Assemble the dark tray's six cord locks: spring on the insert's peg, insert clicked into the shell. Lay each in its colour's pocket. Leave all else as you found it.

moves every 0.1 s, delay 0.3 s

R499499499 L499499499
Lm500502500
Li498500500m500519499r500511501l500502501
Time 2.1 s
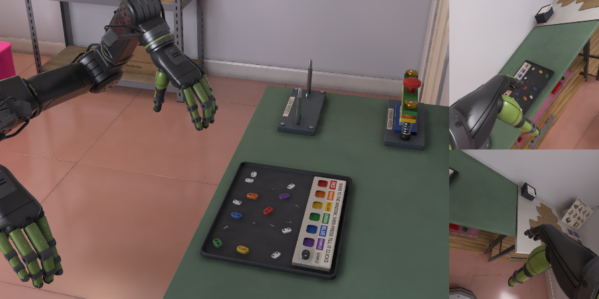C531 R429645427499600500578500438096t515488623i521606624m504606625r487607622l472604602e361607383 L476643531500600500421500562096t515512623i521394624m504394625r487393622l472396602e426646591

Li496500500m500544485r500542494l502524507
Li495500500m501556462r502564467l506554496
Lm502542456r503552448l507562468
Li498500500m502519468r502523454l504539454
Lr501504475l502512462
Lm501501493
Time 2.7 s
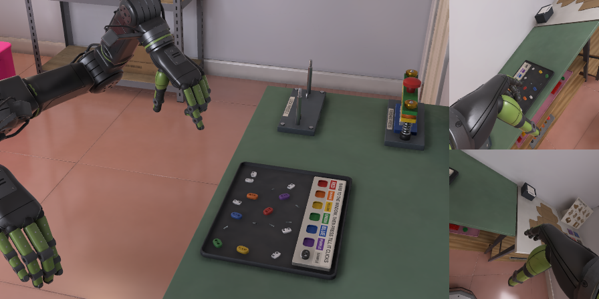C531 R429645427499600500578500438096t515488623i521606624m504606625r487607622l472604602e361607383 L476643531500600500421500562073t515512623i516395624m505452592r489456592l477449599e426646591

Lt500499500i499501500m500500495r500501497
R495499496 Lt500489501i499511501r500500498l500500498
R490499490 Lt500486501
R482499482 Lt500486499i500515496
R475499476 Lt500489493i500513489
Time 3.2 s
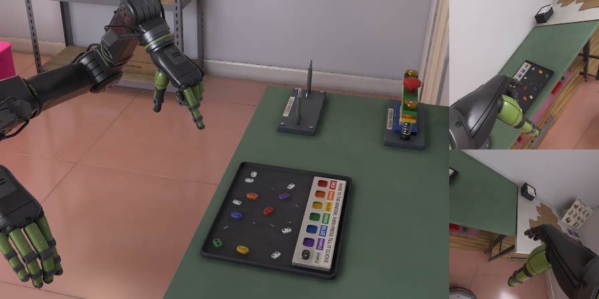C531 R428645427499600500578500438096t515488623i521606624m504606625r487607622l472604602e360607382 L476643531500600500421500562067t515509624i515398625m506456575r490460567l479461561e426646591

R471498472 Lt500487485i501514483
R470498471 Lt500489485i501511487
R471498471 Lt501488489i502510493
R471498472 Lt501488495i501510499
R471498472 Lt502485498i502512500
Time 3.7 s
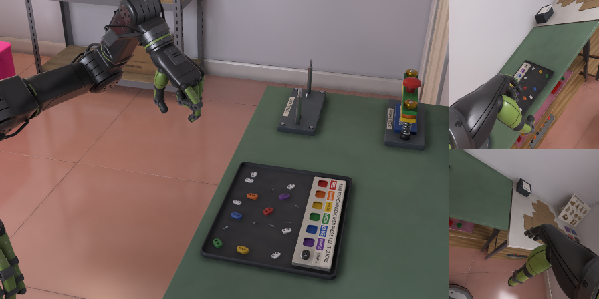C531 R415645414500600500578500437096t515488623i521606624m504606625r487607622l472604602e346609372 L476643530500600500421500562032t516486612i516422609m506456574r490460566l478461560e426646591

R471498471 Lt501490499i501512500
R471498471 Li501506499
R471498471 Li500505500
R471498472 Lt500496500
R471498472 Lt500502499i501505498l501500499
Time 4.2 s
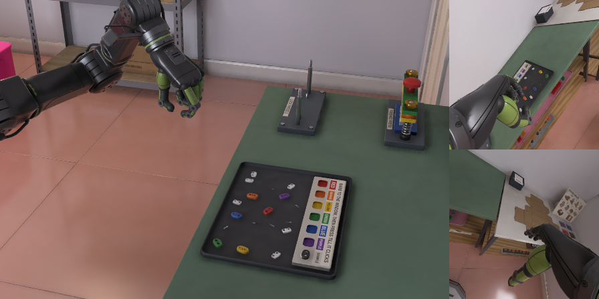C531 R398644398500600500578501438096t515488623i521606624m504606625r487607622l472604602e325615364 L476643531500600500421500562008t517470607i518438608m506457574r490460566l478461560e426646591

R471498471 Lt501491495i503514493m500500497r500499498l501500498
R471498471e458511501 Lt500498499i500502499m500500501r500499500l501500500
R472499472 Lt501490496i501507496m500500499r500500499l500500499
R475498475 Lt500501502i498492504m500500502r500500501l500500501
R480498480 Lt500502502
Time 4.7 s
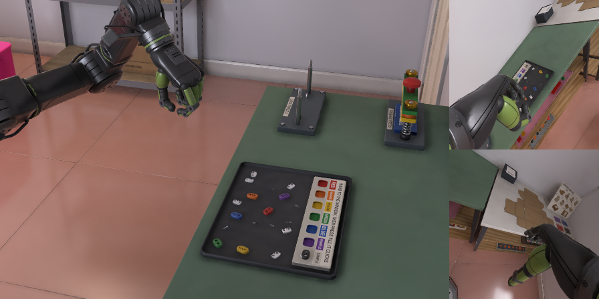C531 R384643385500600500578501438096t515488623i521606624m504606625r487607622l472604602e303622362 L476643531500600500421500562000t518464604i520448604m506457573r490460565l479461559e425646591

R485499484 Lm500500501
R491500490
hold
hold
hold
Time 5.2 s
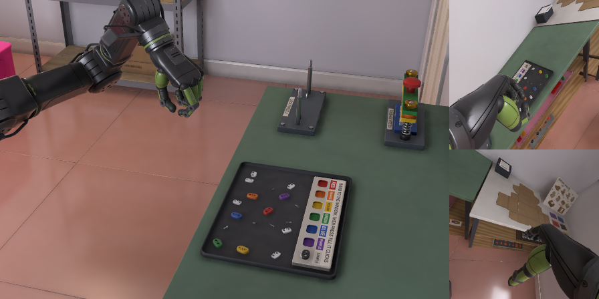C531 R374643375500600500578501438096t515488623i521606624m504606625r487607622l472604602e290627364 L476643531500600500421500562002t518465606i518441608m506457574r490460566l479461560e425646591

hold
hold
L500498499
R500499499
hold
hold
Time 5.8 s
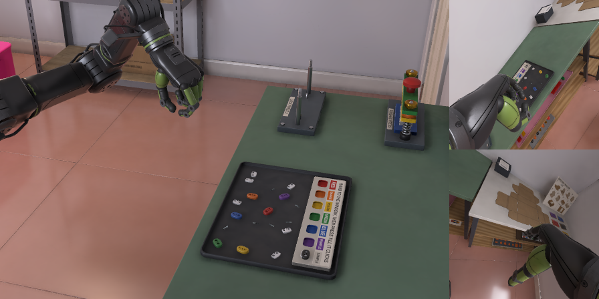C531 R374643375499600500578501438096t515488623i521606624m504606625r487607622l472604602e290627364 L476643531500600500421500562002t518465606i518440608m506457574r490460566l479461560e426646591

hold
B502503503
B507512511
B514523521
B520534531
B525543538
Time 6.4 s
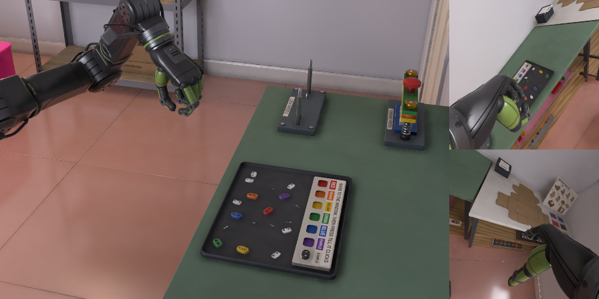C531 R376643376500600501579500439096t515488623i521606624m504606625r487607622l472604602e294627364 L476642533500600500421500561002t518465606i518440608m506457574r490460566l479461560e426646593

B529550544
B531554548
B531555549
B530553547
B527548544
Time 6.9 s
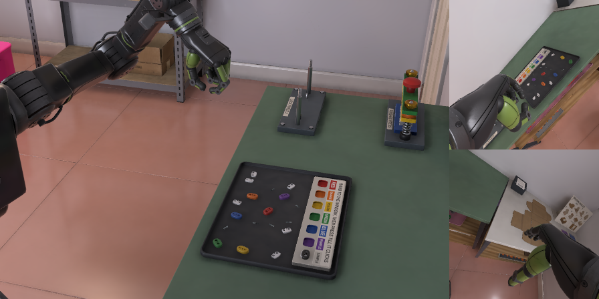C531 R418643394499600500587501451096t515488623i521606624m504606625r487607622l472604602e337627370 L494643563500600500412500548002t518465606i518440608m506457574r490460566l479461560e435646615

B523541537
B518532529
R496500497500500499500 B513521519
B506510509
hold
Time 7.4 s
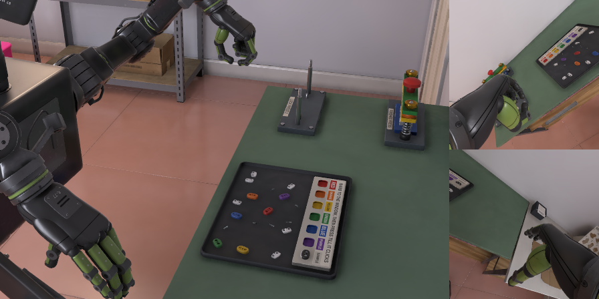C531 R458643418499600500594501465096t515488623i521606624m504606625r487607622l472604602e380627382 L507643598500600499406500535002t518465606i518440608m506457574r490460566l479461560e440646640

hold
R499499500
hold
hold
hold
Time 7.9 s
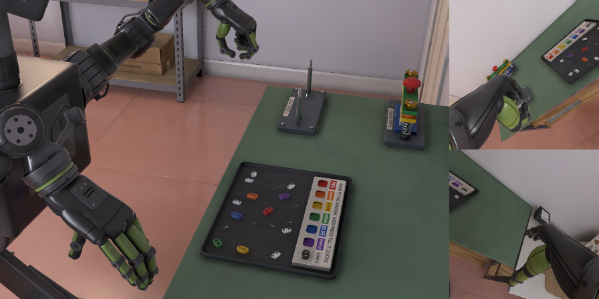C531 R460643420500600500594500466096t515488623i521606624m504606625r487607622l472604602e384627384 L507642600500600500406500533002t518465606i518440608m506457574r490460566l479461560e440646642

hold
hold
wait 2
L501500499
L502501498
L502502496499501500500
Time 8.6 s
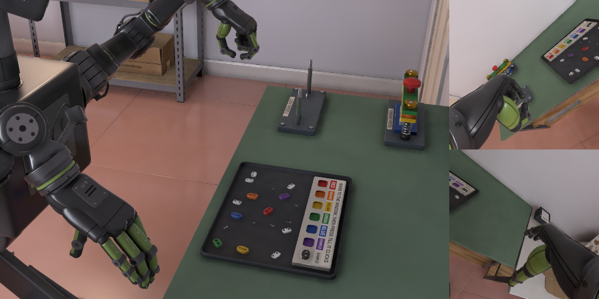C531 R461643421500600500594500466096t515488623i521606624m504606625r487607622l472604602e385627384 L507643601500600500406500533002t518465606i518440608m506457574r490460566l479461560e440646642

L502503495e502503499
L503503495499501500500e503505499
L504503494498501500500e505504498
L504504493e503505499
L505505492498501500500e503505499
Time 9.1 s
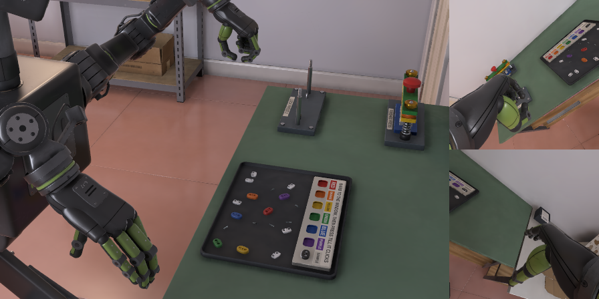C531 R461643421500600500594500466096t515488623i521606624m504606625r487607622l472604602e385627384 L508644599500600498406501535002t518465606i518440608m506457574r490460566l479461560e441647642

L505506491498502501500e505504498
L505506490498502501500e505503498
L506505489498502500500e505504498
L506506488498502500500e507505497
L507506486498502500500e508505497
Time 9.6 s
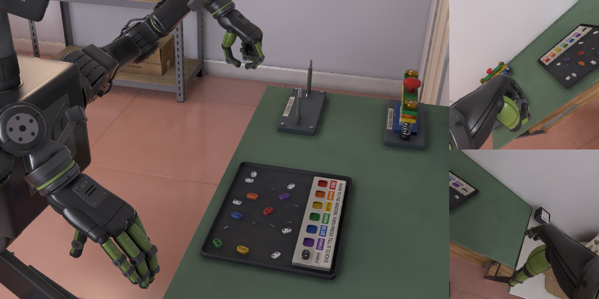C531 R461643421500600500594500466096t515488623i521606624m504606625r487607622l472604602e385626384 L511647595499600495407501537002t518465606i518440608m506457574r490460566l479461560e444649641

L507506485497503500500e506505498
L506506484497503500500e507504497
L506506483498503500500e509504496
L506506482498503500500e509504496
L506506481498504500500e508503497
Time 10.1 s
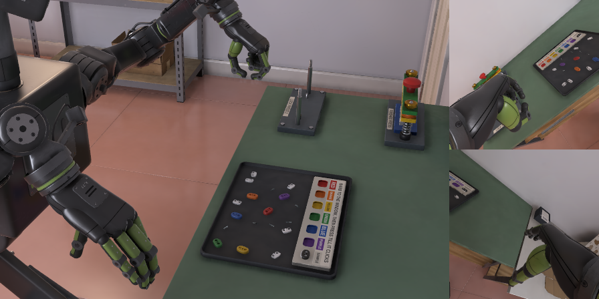C531 R461643421500600500594500466096t515488623i521606624m504606625r487607622l472604602e385627384 L514651588498599490409502541002t518465606i518440608m506457574r490460566l479461560e447651640

L506505480498504499500e509502496
L506505479499504499500e510502496
L505505479499504499500e512502494
L505504479499504500500e513501494
L505504479499504500500e511499495
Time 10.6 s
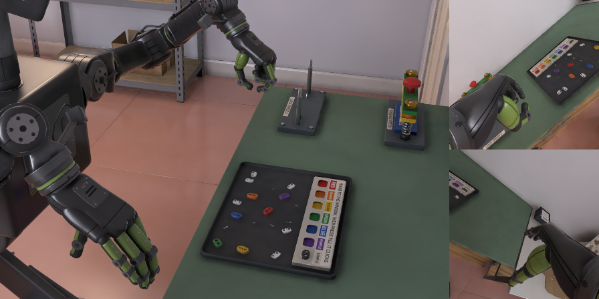C531 R461643421500600500594500466096t515488623i521606624m504606625r487607622l472604602e385627384 L517654578498599488412504547002t518465606i518440608m506457574r490460566l479461560e453651637

L504504479499504499500e510498495
L503503479500504499500e511497495
L503503480500504499500e512496494
L503502481500504499500e509495496
L502503482501504499500e508493496
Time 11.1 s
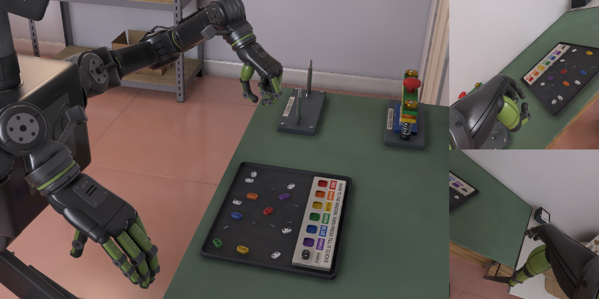C531 R461643421500600500594500466096t515488623i521606624m504606625r487607622l472604602e385627384 L519657567497599487416505553002t518465606i518440608m506457574r490460566l479461560e459651634

L501503483501504499500e508492496
L501503484501503499500e507491497
L501502486501503499500e506491498
L500502487502503499500e507491496
L500502489502502499500e505491498
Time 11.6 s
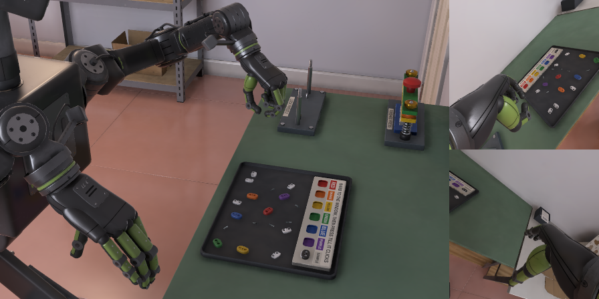C531 R461643421500600500594500466096t515488623i521606624m504606625r487607622l472604602e385627384 L520659557498599489420505559002t518465606i518440608m506457574r490460566l479461560e464647632

L501502490502502499500e504490499
L501503492502502499500e504491498
L500502492e504491498
L500502494501501499500e502491500
L500502495502501499500e502492500
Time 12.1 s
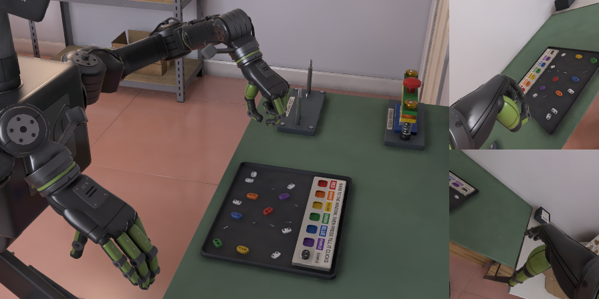C531 R461643421500600500594500466096t515488623i521606624m504606625r487607622l472604602e385627384 L521660552499600493422504563002t518465606i518440608m506457574r490460566l479461560e467642630

Re499499500 L500502496502501499500e501492499
L500502497502501499500e500494499
L500501499e499493499
L500500499501500499500e499493500
L500501499501500499500e499494500
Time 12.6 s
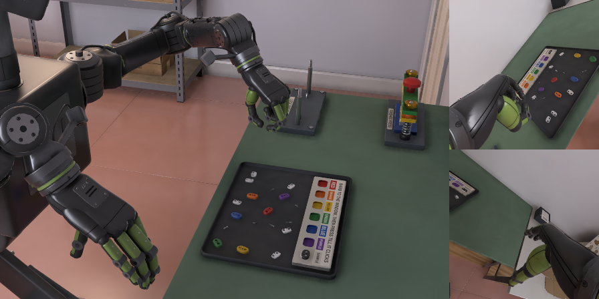C531 R461643421500600500594500466096t515488623i521606624m504606625r487607622l472604602e384627384 L521662549501600496424503564002t518465606i518440608m506457574r490460566l479461560e467638630

L500501499e500495499
L500500499501500500500e501496499
L500500500e501496498
L500501500501500500500
hold
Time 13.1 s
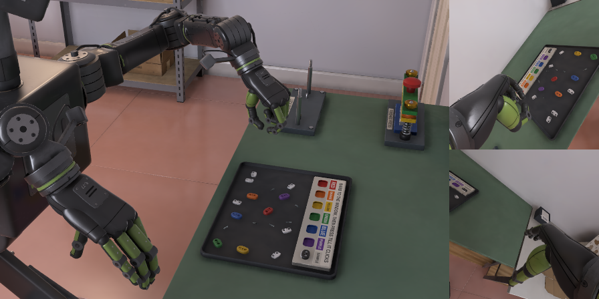C531 R461643421500600500594500466096t515488623i521606624m504606625r487607622l472604602e385626384 L521663549501600498424503565002t518465606i518440608m506457574r490460566l479461560e467635630

hold
L500499500
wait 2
L504503496500505499500
L509509492500512499500
L516515487500521500500
L521519483501527500500
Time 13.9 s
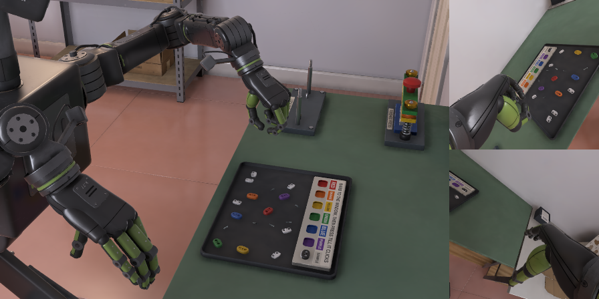C531 R461643421500600500594500466096t515488623i521606624m504606625r487607622l472604602e385626384 L522663548502600498424502565002t518465606i518440608m506457574r490460566l479461560e468634629

L523522482501530499500
L523522482500531499500
L523522482500531499500e529508471
L523521481500530499500e530506465
L523521481500530499500
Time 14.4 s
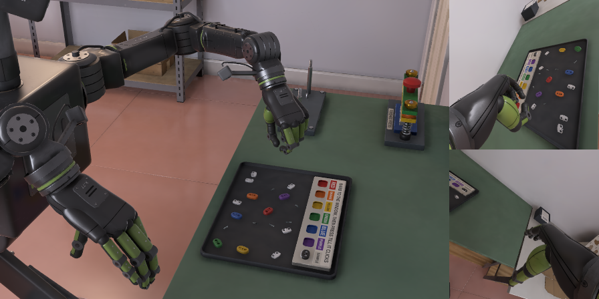C531 R461643421500600500594500466096t515488623i521606624m504606625r487607622l472604602e385626384 L532673540501600498460502592002t518465606i518440608m506457574r490460566l479461560e479638620

L522521482501529499500
L517516486500524499500
L512510491500517499500
L506504497
L501501500500502499500
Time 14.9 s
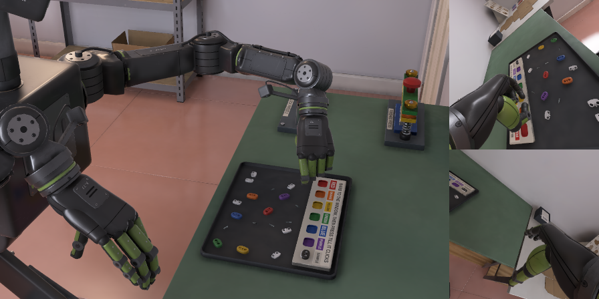C531 R461643421500600500594500466096t515488623i521606624m504606625r487607622l472604602e385626384 L544684530500600497514503599002t518465606i518440608m506457574r490460566l479461560e493643598

hold
hold
hold
hold
hold
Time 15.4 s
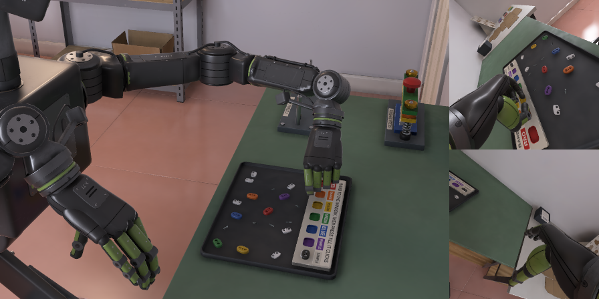C531 R461643421500600500594500466096t515488623i521606624m504606625r487607622l472604602e384626384 L546687528501600497525503597002t518465606i518440608m506457574r490460566l479461560e495643594

hold
hold
L499498501
L498498501
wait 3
L500504501500501500500
L500508501500502501500
L499508500
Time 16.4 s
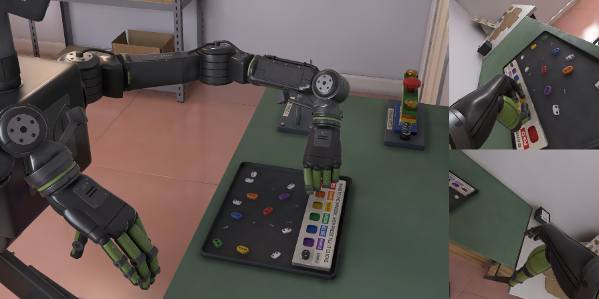C531 R461643421500600500594500466096t515488623i521606624m504606625r487607622l472604602e384626384 L546686529501600497525503597002t518465606i518440608m506457574r490460566l479461560e495643595

L499505500
L499502500
hold
hold
hold
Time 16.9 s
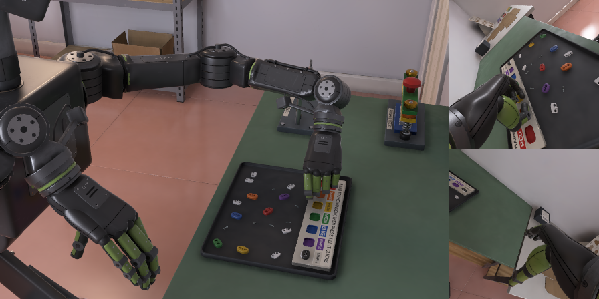C531 R461643421500600500594500466096t515488623i521606624m504606625r487607622l472604602e384626384 L546690529500600497526503596002t518465606i518440608m506457574r490460566l479461560e495645594

L499500500
hold
L499500501
L499500501
L499501501
hold
L500500500
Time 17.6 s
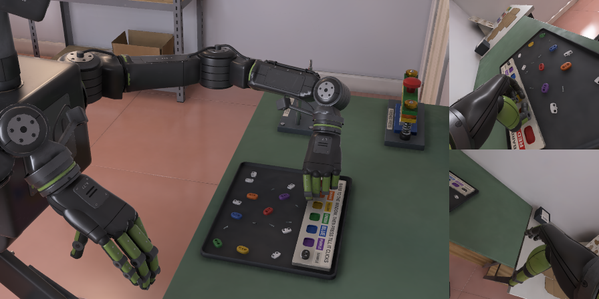C531 R461643421500600500594500466096t515488623i521606624m504606625r487607622l472604602e384626384 L546691529500600497526503596002t518465606i518440608m506457574r490460566l479461560e495645594

L500500500
hold
L499500500
hold
L499500501
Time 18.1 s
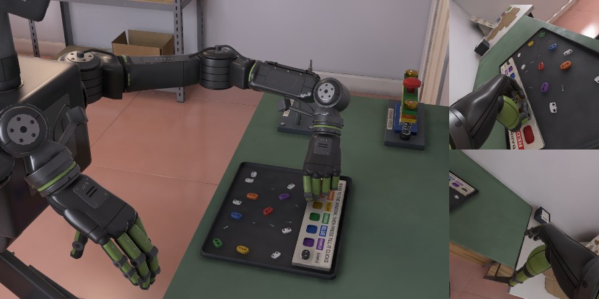C531 R461643421500600500594500466096t515488623i521606624m504606625r487607622l472604602e384626384 L546691529500600497526503596002t518465606i518440608m506457574r490460566l479461560e495646594

L499500501
hold
L500500500
hold
L499500500
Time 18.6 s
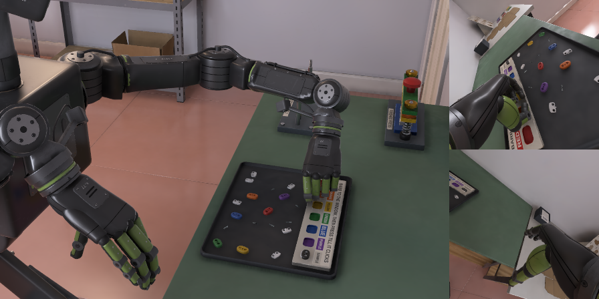C531 R461643421500600500594500466096t515488623i521606624m504606625r487607622l472604602e384626384 L546692529500600497526503596002t518465606i518440608m506457574r490460566l479461560e495646594

L499500500
L499501501
hold
L499499500
hold
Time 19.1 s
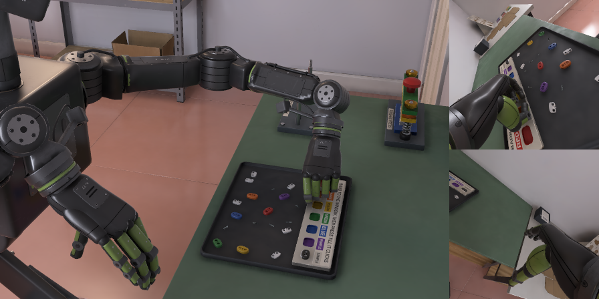C531 R461643421500600500594500466096t515488623i521606624m504606625r487607622l472604602e384626384 L546692529500600497526503596002t518465606i518440608m506457574r490460566l479461560e495646594

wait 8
Li499500500
hold
hold
L500496501t500506501i498493500
L499493502500501500500i498492500
L495491506500506500500t500505500i499495500
L491492512500512500500
L486494519500520500500i500501500
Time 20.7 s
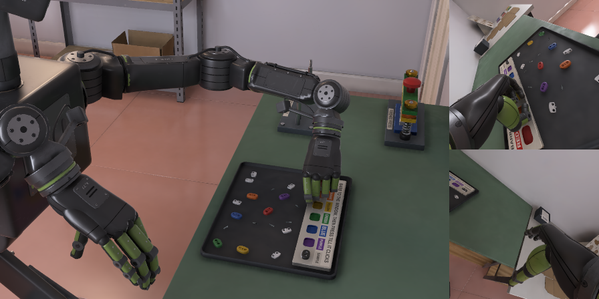C531 R461643421500600500594500466096t515488623i521606624m504606625r487607622l472604602e384626384 L546691529500600497527503596009t517470607i517435608m506457574r490460566l479461560e495646594

L481496524500525500500i500501500
L483499522500522500500
L488501516500516501500
L494501508501509501500
L497500503
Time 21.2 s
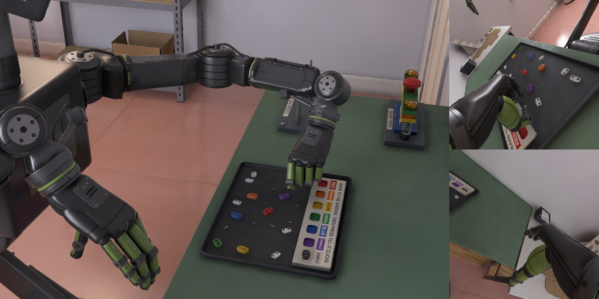C531 R461643421500600500594500466096t515488623i521606624m504606625r487607622l472604602e384626384 L539689538500600497558503582011t518471606i517434608m506457574r490460566l479461560e494645596

hold
hold
hold
L500499500
hold
hold
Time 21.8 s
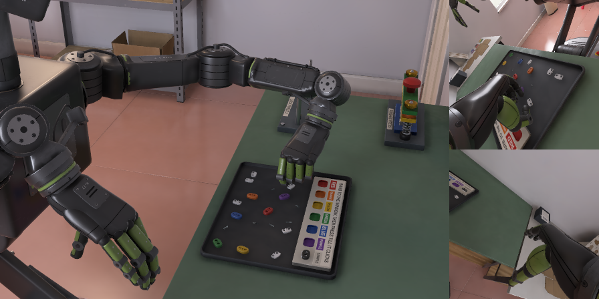C531 R461643421500600500594500466096t515488623i521606624m504606625r487607622l472604602e384626384 L537690540499600497564503577011t518471606i517434608m506457574r490460566l479461560e494646596

hold
L496504501500499500500
L494509501500498500500
L495509501500498500500
L498506501
L499504500
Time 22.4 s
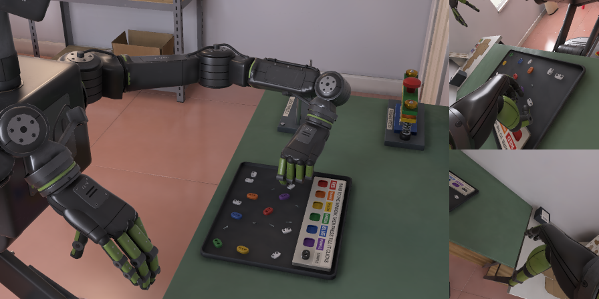C531 R461643421500600500594500466096t515488623i521606624m504606625r487607622l472604602e384626384 L537691540498600498563503577011t518471606i517434608m506457574r490460566l479461560e493647597

L499503500
hold
hold
hold
hold
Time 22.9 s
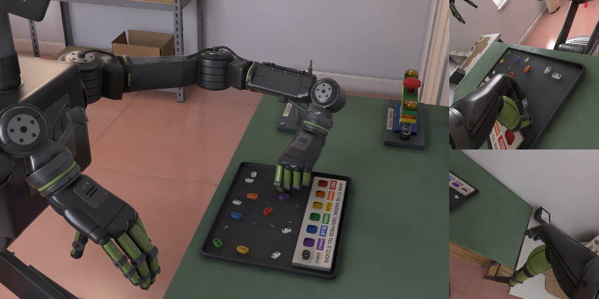C531 R461643421500600500594500466096t515488623i521606624m504606625r487607622l472604602e385626384 L536694540498600498562503578011t518471606i517434608m506457574r490460566l479461560e493648597

hold
Lt500495500i501505500
hold
Li501505500
Li500505500
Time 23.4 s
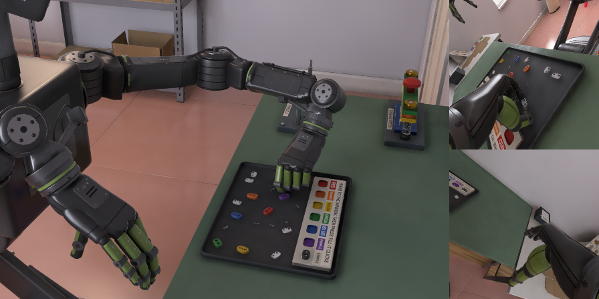C531 R461643421500600500594500466096t515488623i521606624m504606625r487607622l472604602e385626384 L536694541498600498562503578011t518471606i517435608m506457574r490460566l479461560e493648597

Lt500502499i500502499
L500499500t500499498i500504497m500500498r500500498l500500498
Lt501497498i501504497m500500497r500500497
Lm500500497l501500497
Lt500495498i501505498m500500497r500500497
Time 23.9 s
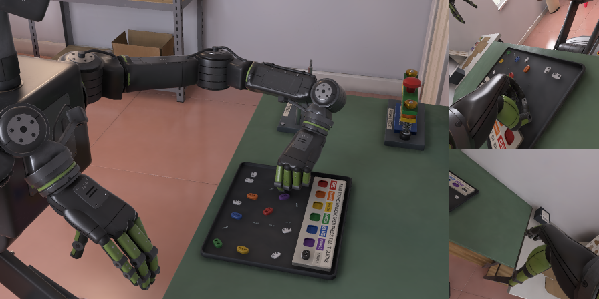C531 R461643421500600500594500466096t515488623i521606624m504606625r487607622l472604602e385626384 L536694541498600498562503578006t517469606i518440608m506457574r490460566l479461560e493648597

Lm500500497r500500497l501499497
Lm500500497
Lm500500497r500500497l500500498
Lm500500497l500500498
Lm500500497r500499497l500500498
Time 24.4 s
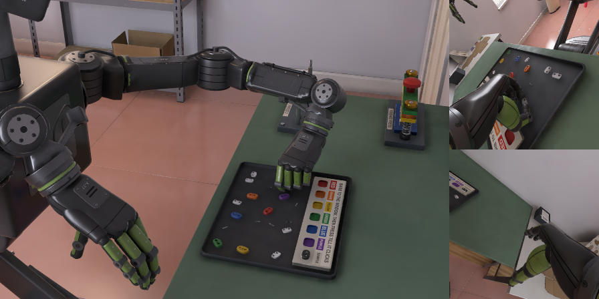C531 R461643421500600500594500466096t515488623i521606624m504606625r487607622l472604602e385626384 L536694540498600498562503578005t518468607i518440608m506457569r490460561l479460555e493648597

hold
Lm500500497l500499498
hold
Lm500499498r499499499
hold
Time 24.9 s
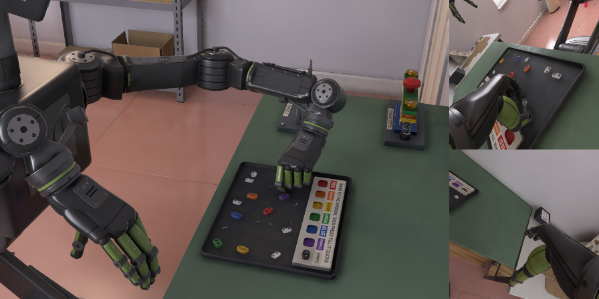C531 R461643421500600500594500466096t515488623i521606624m504606625r487607622l472604602e385626384 L536694540498600498562503578005t518468607i518440608m506457565r490459558l479460553e493648597

hold
Lm500499500r500499499l500499499
hold
hold
hold
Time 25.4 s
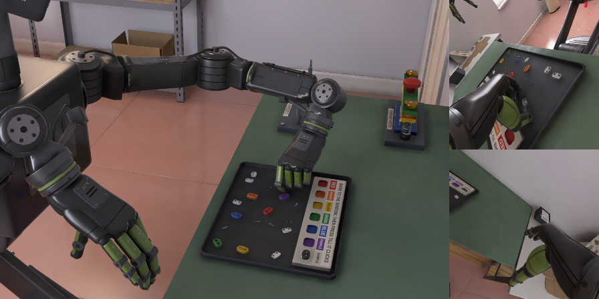C531 R461643421500600500594500466096t515488623i521606624m504606625r487607622l472604602e385626384 L536694540498600498562503578006t518468607i518440608m506456563r490458557l478459551e493648597

hold
hold
hold
hold
hold
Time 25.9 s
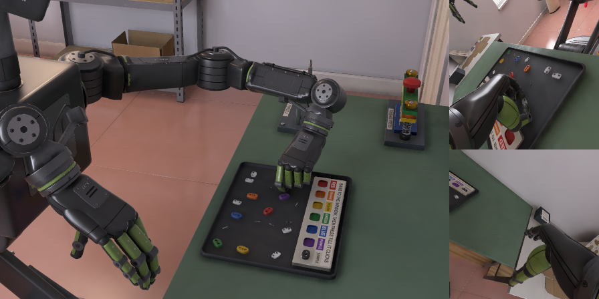C531 R461643421500600500594500466096t515488623i521606624m504606625r487607622l472604602e385626384 L536694540498600498562503578006t518468607i518440608m506455563r490457556l478458551e493648597

L499498501
L499496500
L499492500e500494501
L500489500500499500500e500492501
L503490498500494500500
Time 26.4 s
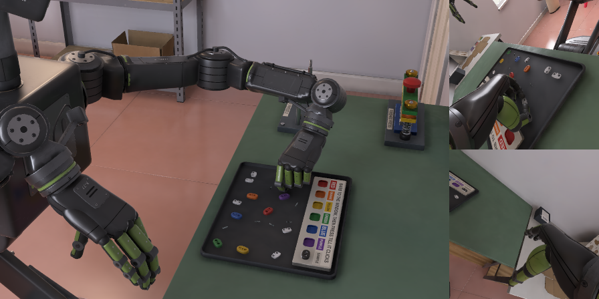C531 R461643421500600500594500466096t515488623i521606624m504606625r487607622l472604602e385626384 L536693540498600498562503578006t518468607i518440608m506455563r490457556l478458551e493648597

L506493495499489500500
L511496492499481500500
L514499489500475500500
L512501490500478500500
L508501494500485500500
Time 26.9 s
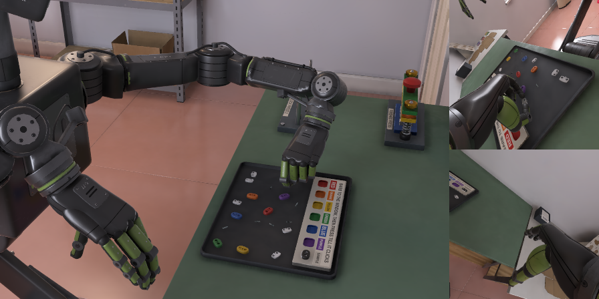C531 R461643421500600500594500466096t515488623i521606624m504606625r487607622l472604602e385626384 L539690538498600497548503588006t518468607i518440608m506455563r490457556l478458551e493646598

L504501497500492499500
hold
hold
L499499501
hold
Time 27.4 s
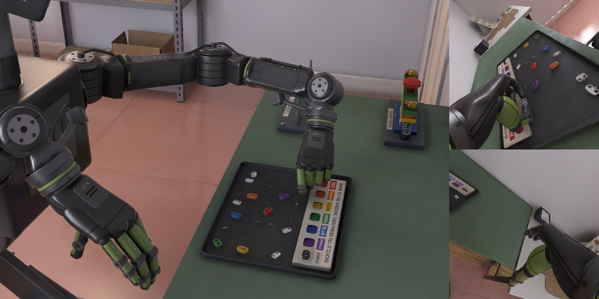C531 R461643421500600500594500466096t515488623i521606624m504606625r487607622l472604602e385626384 L543691535499600497525503597006t518468607i518440608m506455563r490457556l478458551e492646600

L499502501
L500504500
L501505500
L501504499
L500502500
L500501500
L501500500
